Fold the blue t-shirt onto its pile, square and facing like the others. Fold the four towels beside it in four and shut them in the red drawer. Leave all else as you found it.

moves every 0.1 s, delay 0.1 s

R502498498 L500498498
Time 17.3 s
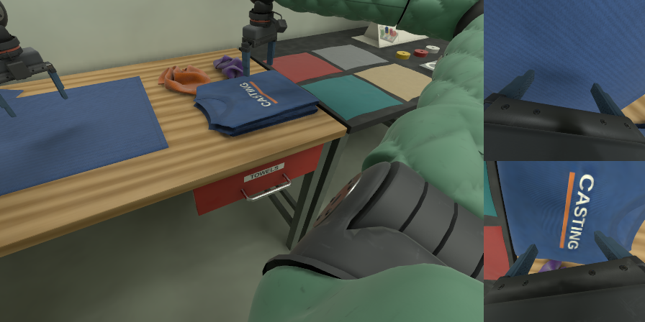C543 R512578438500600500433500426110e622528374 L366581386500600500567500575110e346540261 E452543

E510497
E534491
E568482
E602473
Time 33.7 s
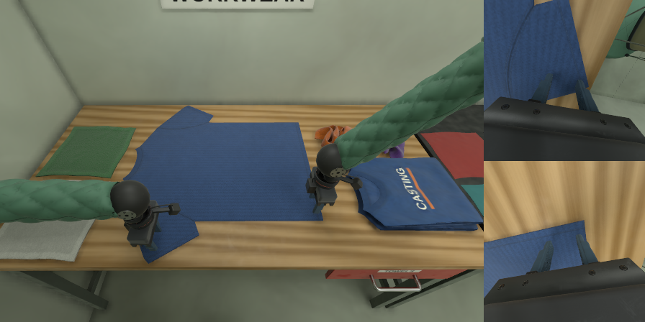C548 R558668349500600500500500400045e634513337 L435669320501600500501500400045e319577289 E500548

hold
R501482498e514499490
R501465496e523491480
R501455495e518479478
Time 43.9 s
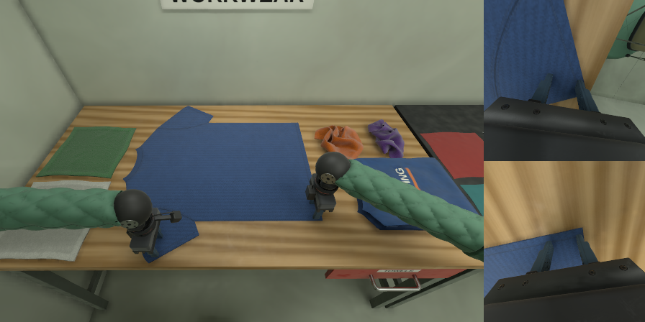C548 R559675348500600500500500400045e662626277 L435675318501600500501500400045e319580290 E500548

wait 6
R500502499 L501501499
hold
R501503499 L500501499
hold
hold
hold
hold
hold
R500502501500500500490 L501501502500501501490e503500507
R500502503500500500490 L501501504500501501490e503499508
R501502505500500500490 L500501505500500500490e503498506
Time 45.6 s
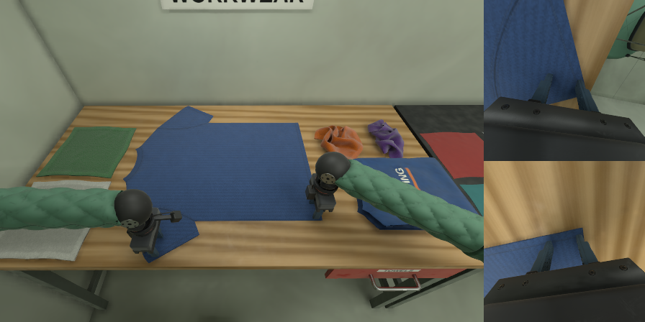C548 R559675349500600500500500400045e662626277 L435675319500600500500500400045e319580291 E500548

R501502505500500500490 L499501504500499500490
R500502504500500500490 L499501504500500500490
R500502503500500500490 L500501504500500500490
R500502503500500500490 L500501503500500500490
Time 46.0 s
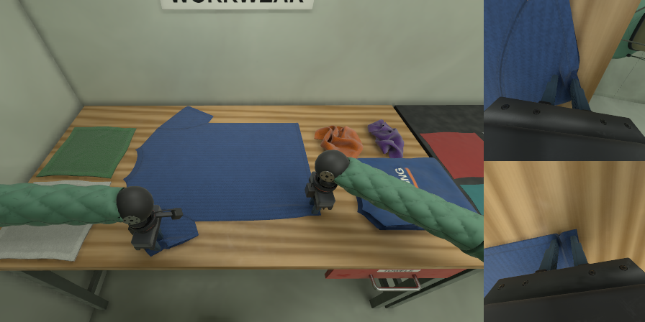C548 R559675351500600500500500400025e661626278 L435675321500600500500500400025e320579292 E500548

R500502503500500500492 L500501503501500500490
R500502503 L500501502501500500492
R501502502500500500497 L500501502
R501502501 L500501502500500500497
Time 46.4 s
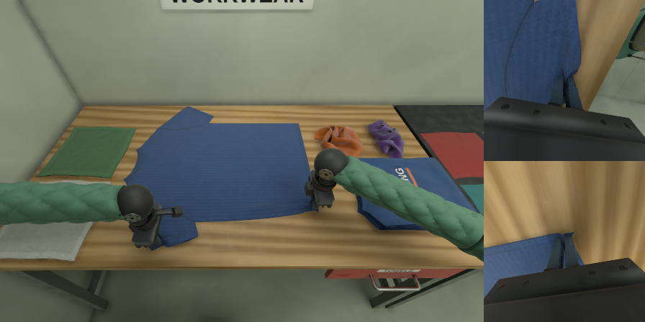C548 R559675352500600500500500400006e661626279 L435675322500600500500500400006e320579292 E500548

R500502501
hold
L500501500
hold
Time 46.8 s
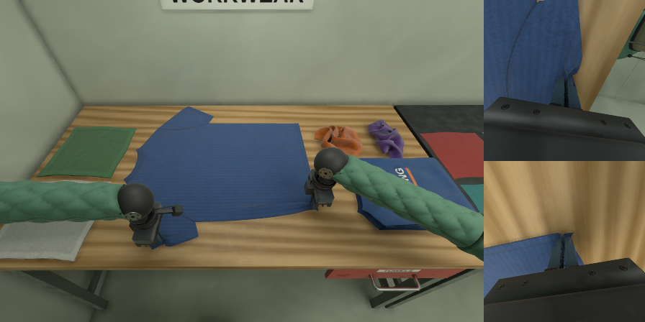C548 R559675353500600500500500400004e661626279 L435675323501600500500500400004e320579293 E500548

R501502500 L500501500
L500501500
hold
R500502500 L500501500
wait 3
R500499500499500500500 L500493502499500501500
R500496501498500500500 L500485505498500501500
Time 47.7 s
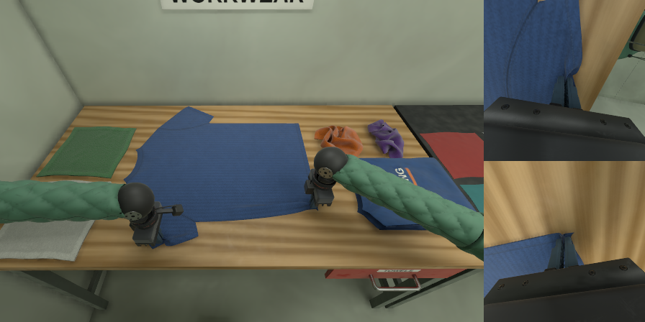C548 R559675353500600500500500400004e661626280 L435675323501600500500500400004e320579293 E500548

R501491502497500500500 L500476509497500500500
R501487502496500500500 L500471511496500500500
R501486503496500500500 L500469513496500500500
R500488505496500500500 L501470517496500500500
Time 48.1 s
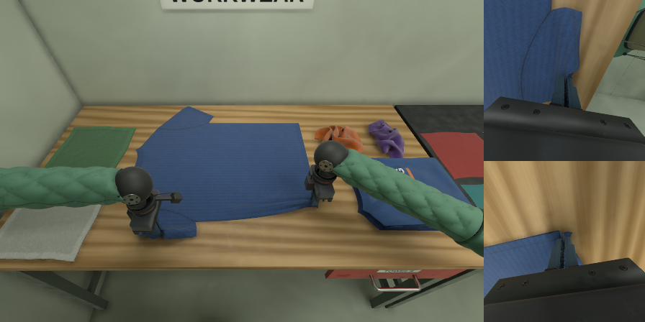C548 R559671354500600495501495400004e660626281 L435665327500600495500495400004e320576293 E500548

R500489506496501500500 L500473521496500500500
R500490507496501500500 L500475524496500500500e506487515
R500491508496500500500 L500477526496500500500
R500492508496500500500 L501479527497500500500
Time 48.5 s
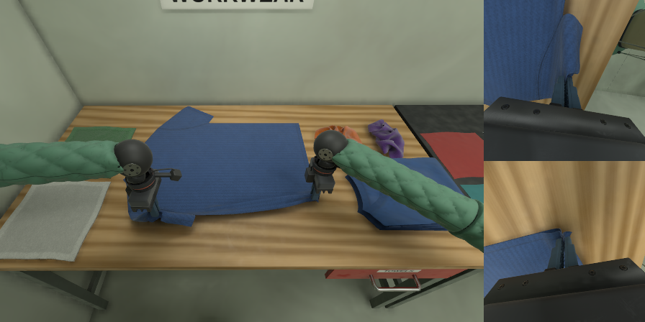C548 R559667357500599490500490401004e658625285 L435654336500599490500490401004e321570297 E500548

R501492508497500500500e494497513 L501482527497500500500
R501492508497500500500e496492515 L500483529497500500500
R501494508497500500500e497490516 L500486530496500500500
R500494509496500500500e496491518 L500488530496500500500
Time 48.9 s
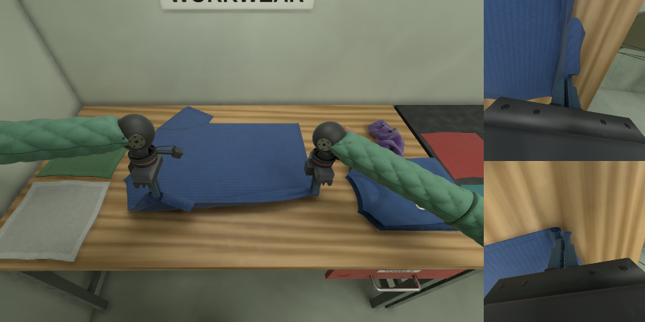C548 R559665361500599485500485401004e657624290 L435648348500599485500485401004e324567302 E500548

R500495509496500500500e496491517 L500490531497500500500
R500495510497500500500e496491517 L500492532497500500500
R500497509497500500500e496491516 L501495533497500500500
R501498509497500500500e495492515 L500497532497500500500
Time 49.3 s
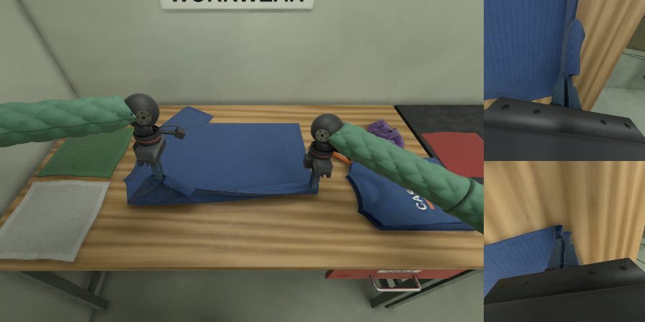C548 R558663365500598480500480402004e656619295 L435644361501598479500479402004e328565308 E500548

R500498510496500500500e495492515 L500498533497500501500
R500499510497500500500e494492516 L500501533497500501500
R500500509497500500500e493493515 L501503532497500500500
R501499510497500500500e493494515 L500504532497500500500
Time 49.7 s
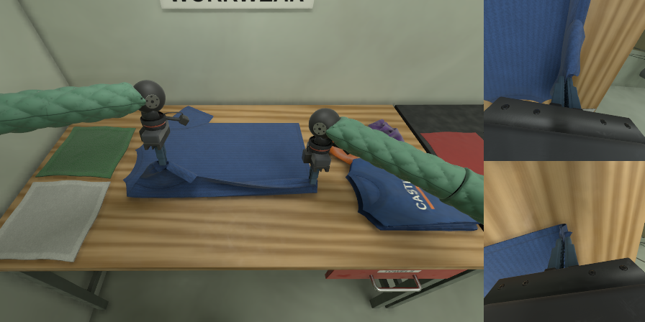C548 R558663369500597475500475403004e655615300 L435644375500597475500475403004e333565316 E500548

R500500509496500501500e492497513 L500506531497500500500
R500501509496500500500 L500509531497500500500
R500503508496500500500e490499513 L500512529497500500500
R500504508497500500500e491496514 L500514528497500500500
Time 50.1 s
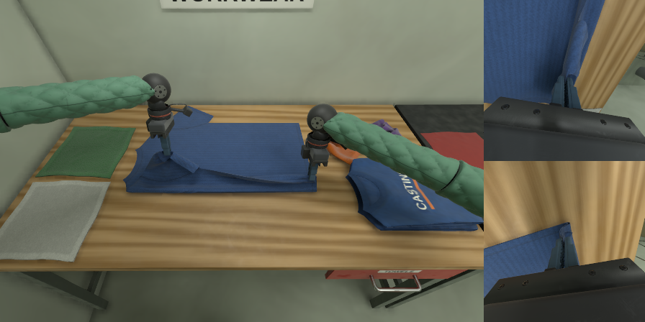C548 R558664373500595470500470405004e653613304 L435648388500595470500470405004e340567323 E500548

R500503508497500500500e492495514 L500516526497500500500
R500504507496500500500e491496514 L500518525497500500500
R500505507496500500500e489499513 L500522523496500500500
R500506506496500500500e488502511 L500524522496500500500
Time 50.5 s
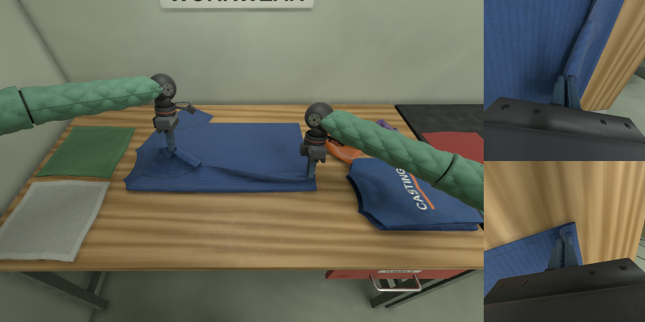C548 R559666376500594465500465406004e651610308 L435655399501594465500465406004e348571329 E500548

R500507505496500500500e489502511 L500526519496500500500
R500507504496500500500e490499512 L500526515496500500500
R500506503497500500500e492495512 L500522510
R500504501498500500500e493494511 L500515506499500501500
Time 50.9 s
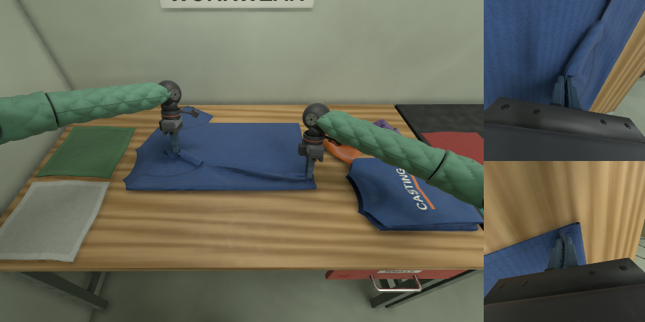C549 R558669378500591459500459409004e649610311 L435666407501591459500459409004e356577335 E500548

L499507502
R500499499
L499499499500500500500
hold
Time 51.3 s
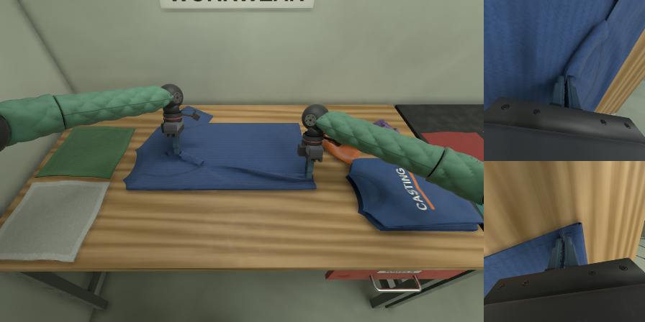C549 R558671379500591458500458409004e649608313 L435670408500591458500458409004e359579336 E500548

L500499499
hold
hold
R499498500 L499498498
hold
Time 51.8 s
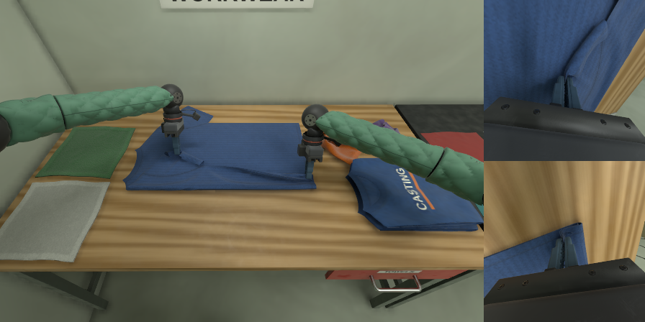C549 R558671379500591458500458409004e649608313 L435670408500591458500458409004e359579337 E500548

hold
R500499499
hold
R500499499499500500500
hold
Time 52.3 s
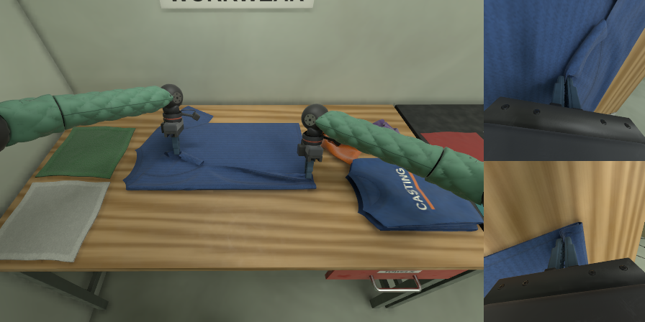C548 R558671379500591458500458409004e648608313 L435670408500591458500458409004e359579336 E500548

hold
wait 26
R500498499500500500513 L500498499499500500513
R500497499500500500523 L500497499499500500523
R500497499 L500497499
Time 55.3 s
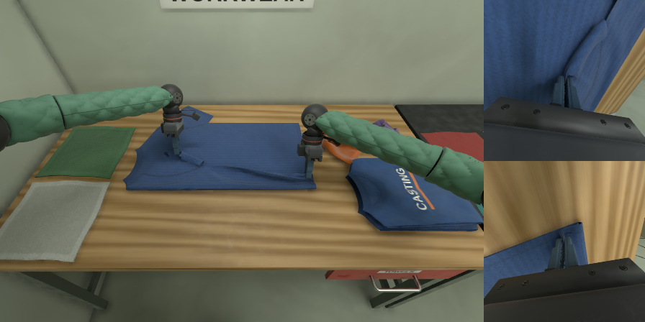C548 R558671379500590457500457410004e648608313 L435670408500591458500458409004e359579337 E500548

R500497499501500500510 L499497499501500500506
L499497499
R500496500500500500504 L500496500500500500504
R500490505502500500500 L500489507502500500500
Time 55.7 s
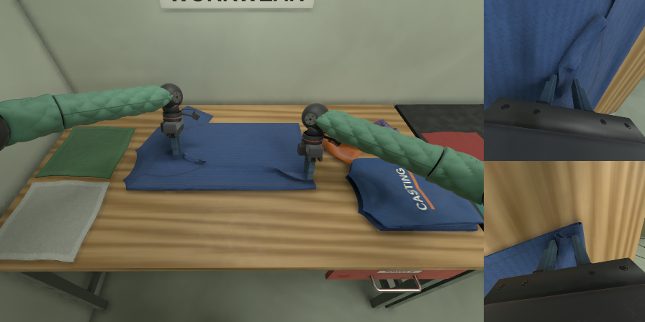C549 R558670379500591458500458409030e648608313 L435669408500591458500458409030e359578336 E500548

R499483513505500500506 L500481516505500500506
R499477523507500500500 L500474527507500500500
R499475530509500500500 L500473535509500500500e516489514
R500480536510500500500 L500480540510500500500e520491516
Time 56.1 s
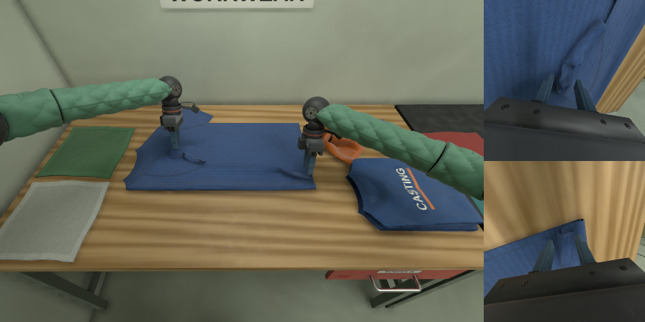C548 R558665384500593463500463407040e648605315 L435663414500593463500463407040e360576338 E500548

R501488539510500500500 L499490542510500500500e523497516
R501492544510500500500 L500495544510500500500e527502517
R501494546510500500500 L499496545510500500500e528504516
R500494549510500500500 L500497547511500500500e531504517
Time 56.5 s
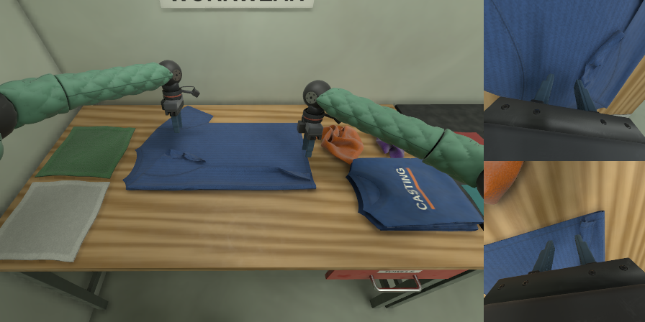C549 R558659401500597476500476403040e645602320 L435658432500597476500476403040e365572342 E500548

R501496548510500500500 L499498545510500500500e534504519
R500496541508500500500 L500497538508500500500
R501497530506500500500 L499498527506500500500
R500498516 L499498514
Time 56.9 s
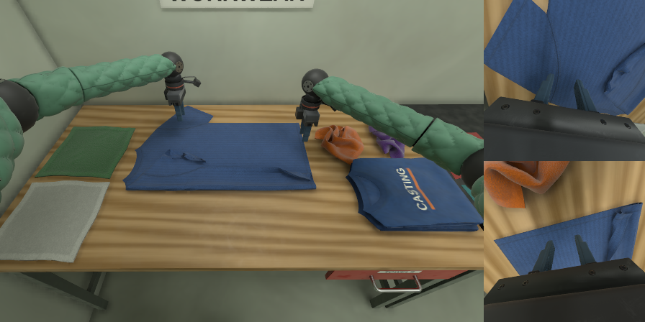C549 R559658420500599488500488401040e639600326 L435657450501599488500488401040e374572347 E500548

R500498504502500499500
R500498499
hold
hold
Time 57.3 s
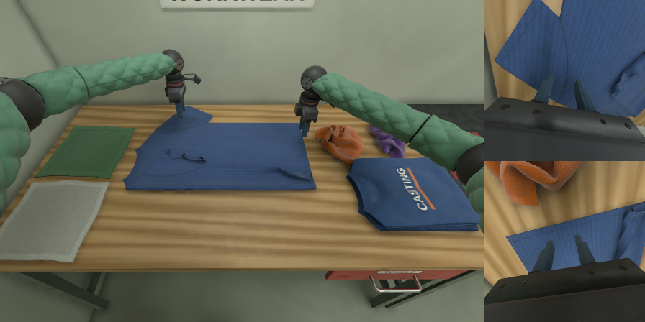C549 R559657424500600491500491400040e637600328 L435657454501600491500491400040e376572348 E500548

hold
hold
hold
hold
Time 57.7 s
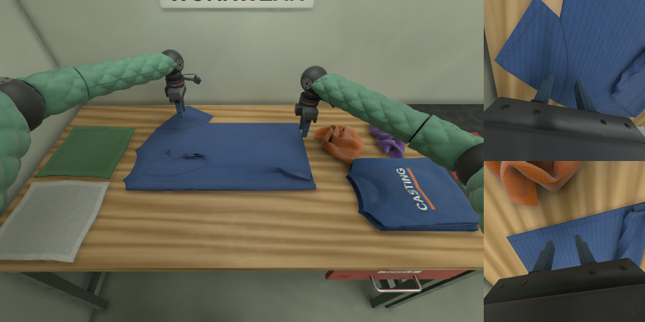C549 R559658424500600491500491400040e637600328 L435657454501600491500491400040e376572348 E500548

hold
hold
R500499512501500500500 L501499508502500500500
R500500527 L502500518504500500500
R499502541502500500500e467497524 L503503527505500501500
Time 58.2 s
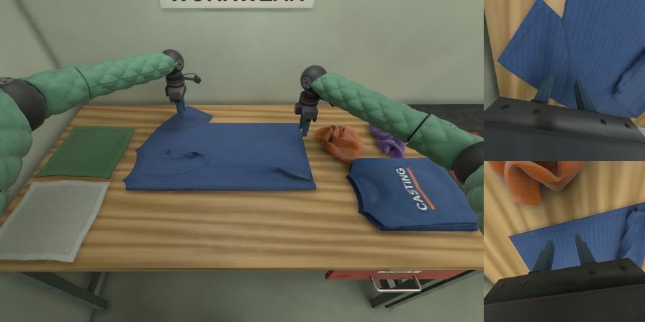C549 R559658428500600492500492400040e636600329 L435657456501600492500492400040e377572349 E500548

R499506546e461496527 L501506530505500501500
R500509545502500500500e458498527 L502509529504500500500
R500511540502500500500e458500524 L501511524503500500500
R499516534e457502522 L501516518503500500500
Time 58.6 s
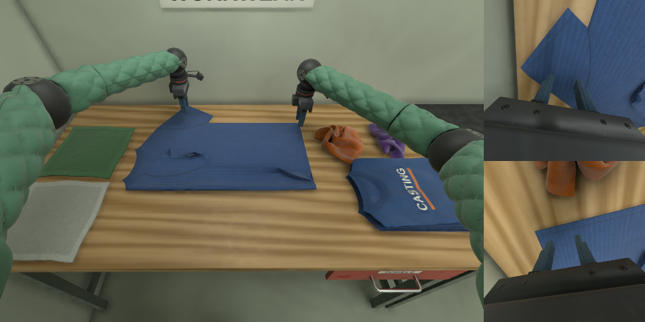C549 R559661445500600493500493400040e624598337 L436661468500600498500498400040e388574352 E500548

R499521527 L501520514
R499522518 L500522509
R500520511 L500520504
R500514504 L499514500
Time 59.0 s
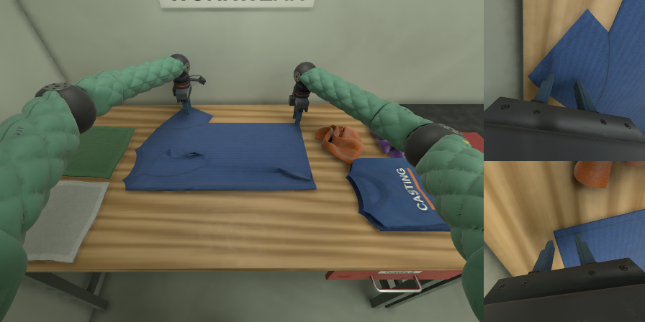C549 R559670456500600494500494400040e613599343 L436670474501600500500500400040e398579355 E500548

R499507500501500500500 L500506499
R500502498 L500502498
R500502498 L500502497
R500503499 L499502498
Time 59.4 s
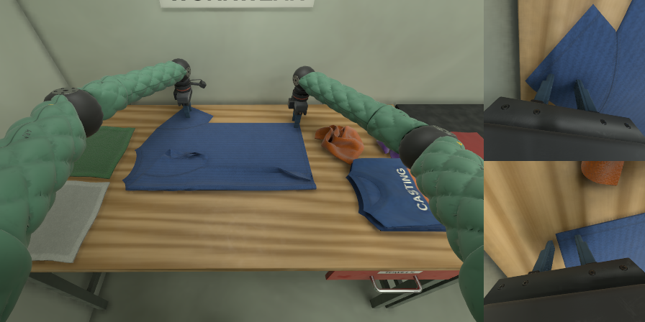C549 R559674457500600495500495400040e611600343 L436673474500600500500500400040e401582355 E500548

R499504499 L500503498
R500502499
hold
hold
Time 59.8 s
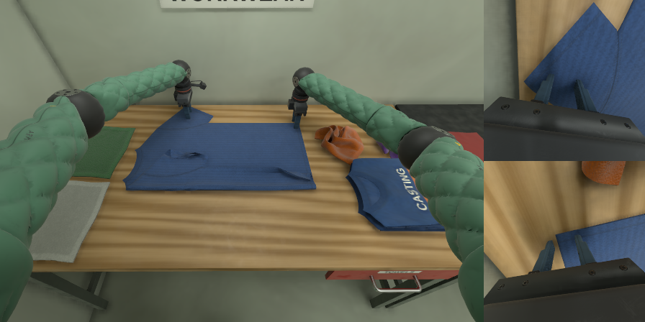C549 R559675457500600495500495400040e610601344 L436674475500600500500500400040e402583356 E500548

R500502497500500500489 L500500496500500500490
R500502494500500500480 L500500494500500500490
R500502493 L499500493500500500490
R500502493500500500490 L499500493500500500490
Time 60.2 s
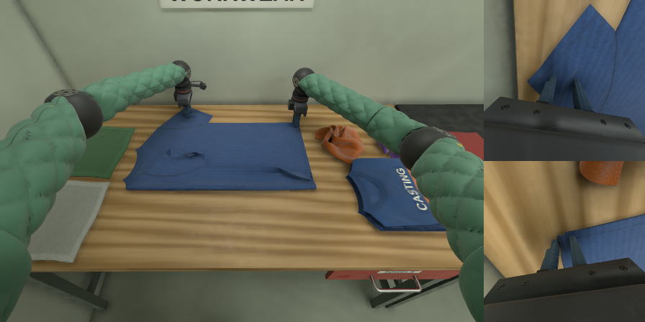C549 R559675456500600495500495400020e611601343 L436674474500600500500500400030e401583355 E500548

R500502494 L500500493500500500490
R500502494500500500497 L500501494500500500490
R500502494 L500500494500500500490
R500502495500500500497 L500500495500500500496
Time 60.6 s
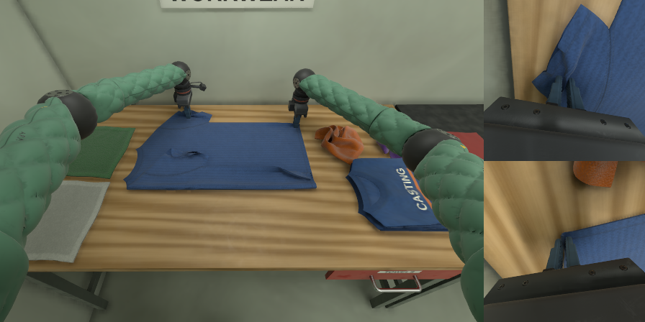C549 R559675454500600495500495400008e613602342 L436674472500600500500500400011e398583355 E500548

R500502495 L500501495e517505504
L500501495499500500495e519504504
R500502496
L500500496
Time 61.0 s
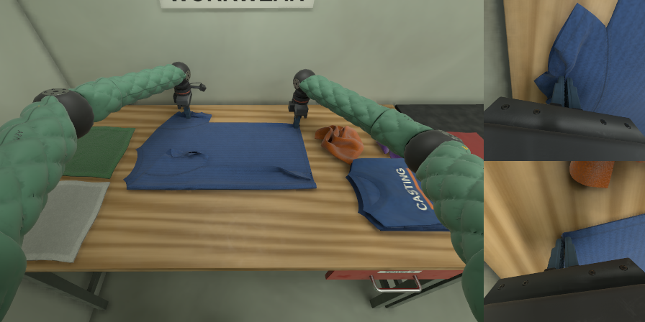C549 R559675453500600495500495400005e614602342 L436674471500600500500500400004e396582354 E500548

R500502497500500500490
hold
hold
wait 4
R500498496501500500500 L500493496502500500500
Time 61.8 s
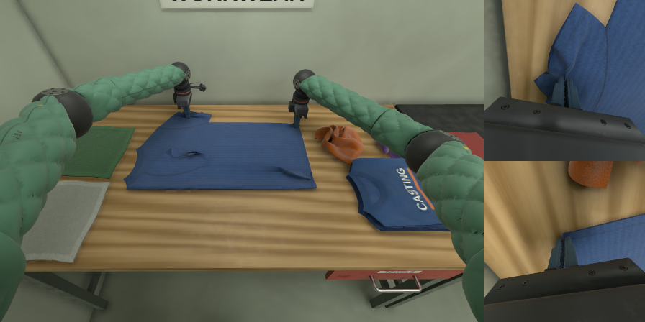C549 R559675453500600495500495400004e614602341 L436674470500600500500500400004e396582354 E500548

R500493495503500500500 L500485493503500500500
R500486493505500500500 L499474489505500500500
R499481492506500500500 L500467486506500500500
R500479490507500500500 L499466482506500500500
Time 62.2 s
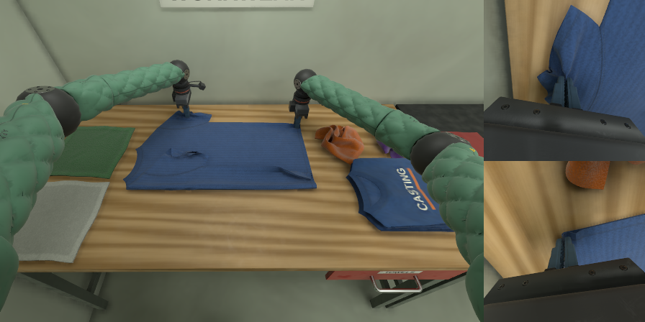C549 R559672451500600499500499400004e618602339 L436670468500600503500503400003e388579351 E500548

R500481488507500500500e511497495 L500469479506500499500e478488492
R501485487506500500500e511497495 L500473478506500499500e478488491
R500486487506500501500 L500475475506500500500
R500488486506500501500 L500478473505500500500
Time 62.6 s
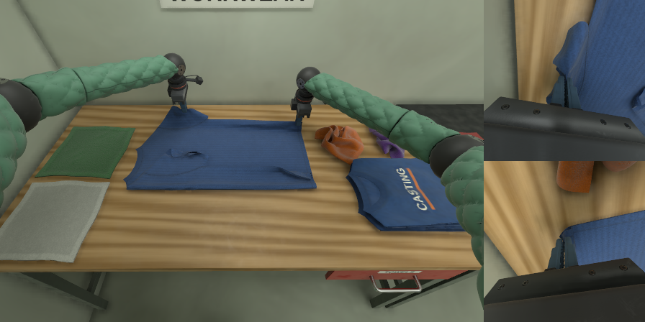C549 R559665447501600508500508400004e627600335 L436657461500599513500513401003e373571346 E500548

R500488485506500500500 L500479471505500500500
R500489484506500500500 L500482469505500500500
R500490483507500500500 L500484467506500500500
R500492482506500500500 L500487467506500499500e480495486
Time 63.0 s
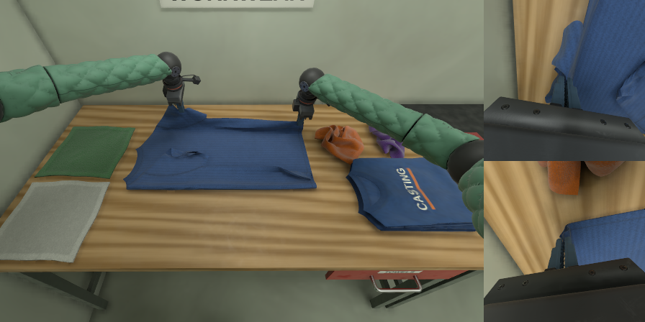C549 R559661442500599517500517401004e635600330 L436649449500598521500521402003e360566339 E500548

R500494482506500500500 L500490466505501499500
R500495482506500500500 L500493466505501500500
R501497482506500500500 L500497466505500500500
R500498482506500500500 L500499466505500500500
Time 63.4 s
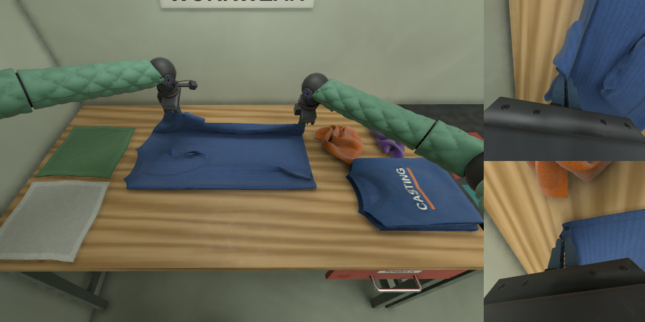C549 R559659435500597526500526403004e642600324 L436645436500596528500528404003e349563331 E500548

R500500482506499500500 L501501465505500500500
R500501482506499500500 L501503466506500500500
R500502482506500501500 L500504466506500500500e488504487
R500503483507500501500 L500507467506500500500
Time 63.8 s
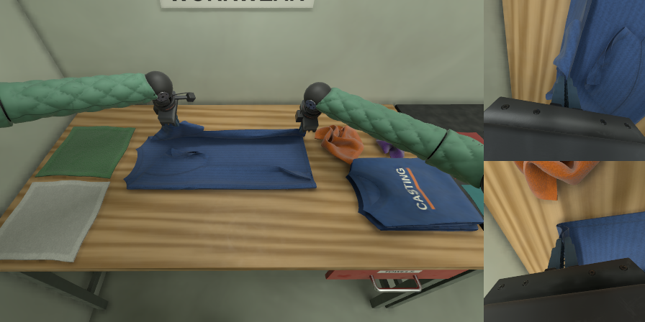C548 R559659428500594534501534406004e648602318 L436646422500593536500536407003e341565324 E500548

R500505483507500500500 L500511468506500500500
R501507484507500500500 L500516469506500500500
R500508485507500500500 L500517471506500500500
R500511485507500500500 L500519473506500500500
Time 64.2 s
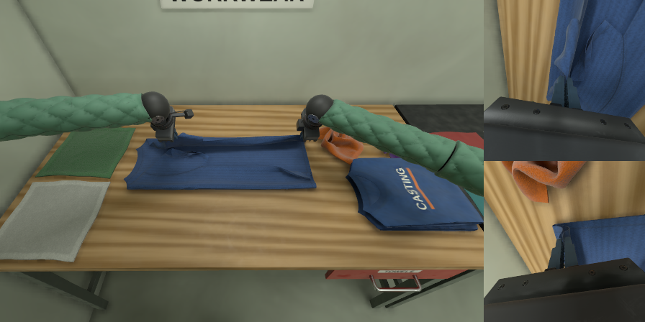C548 R559661422500590543500543410004e652604312 L436651410500590544500544410003e335567317 E500548

R501511487507500500500 L500522476506500500500
R500513488507500500500 L501525479507500500500e498515494
R500513491508500500500 L501527481507500500500
R500511493507500500500 L500522487506500500500
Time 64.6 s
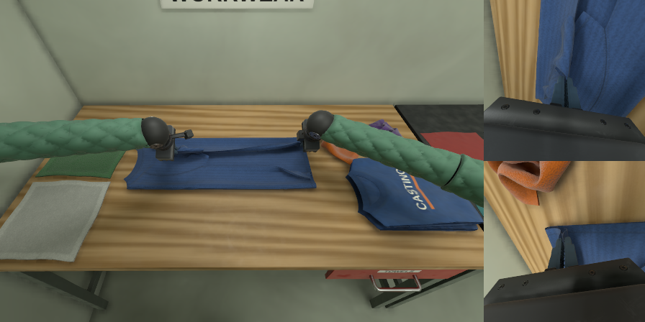C548 R559666417500586551500551414004e655607307 L436660400500586552500552414003e332573312 E500548

R501507496505500500500 L500515492504500500500
R500504497 L500508496503500500500
hold
R500498499
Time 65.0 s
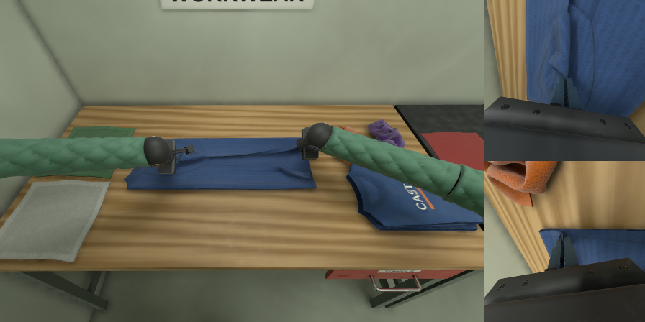C548 R559670415500582557500557418004e656609304 L436668397500582557500557418003e331578310 E500548

hold
hold
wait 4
R500498499501500500513 L500497499500500500514
R500497499500500500523 L500496499500500500524
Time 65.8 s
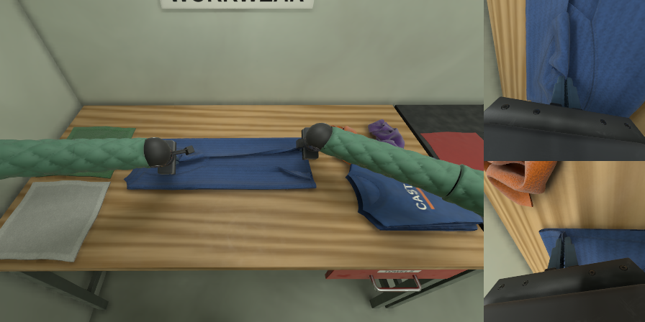C548 R559670415500582557500557418004e656609303 L436668397500582557500557418003e331578310 E500548

R500496499500500500500 L500496499
R500496500500500500526 L500497499500500500513
hold
R500497498500500500504 L500497497500500500504
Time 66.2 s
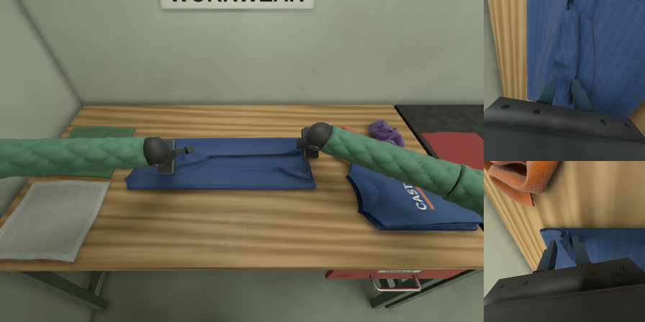C548 R559669415500582557500557418030e656609304 L436667397500582557500557418030e331578310 E500548

R500492491498500500500 L501490489498500500500
R501485483495500500506e504490503 L501482479495500500505
R501478475493500500500 L500475472493500500500
R500476471492500500500 L500472471491500500500
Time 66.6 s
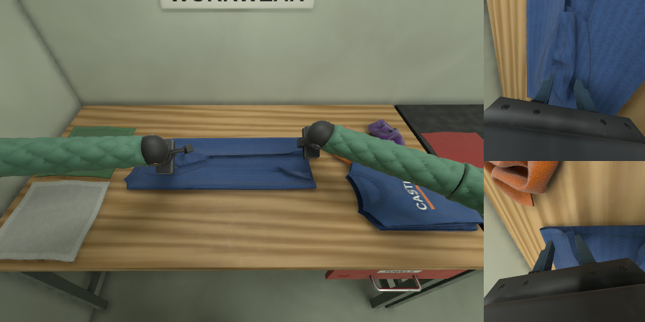C548 R559667412500584554500554416040e658607303 L436664392500584555500555416039e330576308 E500548

R500480473491501500500 L502475480491501501500
R501486478492502501500 L506481494492502502500
R501491482492505503500 L512487504493505502500e513489520
R502492483493508504500 L519487509493508503500
